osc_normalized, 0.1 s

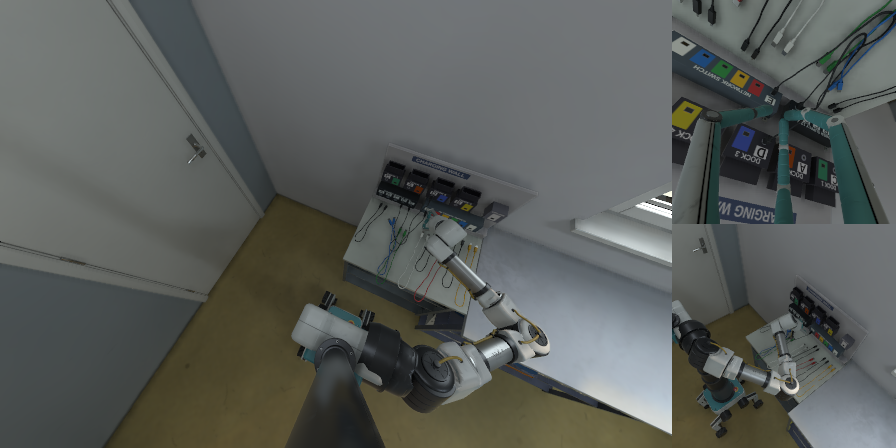R 647 -187 971, 58 12 -81, -9 99 8, 14, tips 0 -26 199, 6 3 200, -6 3 199. Base. Camera 38 16 1932, 38 18 -91, 41 -91 -1

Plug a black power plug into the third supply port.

[0.014, 0.121, -0.038, -0.009, 0.002, -0.019, 0.85, 0.000, 0.000, 0.000, 0.000, 0.000, 0.000, 0.000, 0.000, 0.000, 0.000, 0.000, 0.000]
